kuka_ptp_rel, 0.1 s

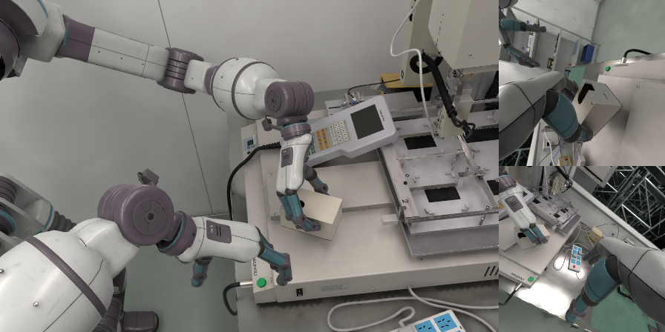R joints 85 88 -65 136 -120 67 -126, 539 -366 1092, 1 -1 -100, 100 0 1, 119, tips 21 -14 152, 30 130 154, 6 130 155. L joints 66 20 -51 95 75 -64 -80, 708 -144 951, 49 -33 -81, 51 86 -5, 66, tips 22 -14 153, 34 -100 155, 9 -100 154. Torso joints 504. Camera 603 -809 1835, -3 68 -73, 99 -6 -10

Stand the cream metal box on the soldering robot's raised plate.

R: PTP_REL {A1 -0.02, A2 0.05, A3 -0.01, A4 -0.04, A5 0.02, A6 -0.08, A7 -0.04}
L: PTP_REL {A1 0.66, A2 1.19, A3 0.96, A4 1.24, A5 -0.08, A6 -0.54, A7 1.56}
L: GRIP(51.0)
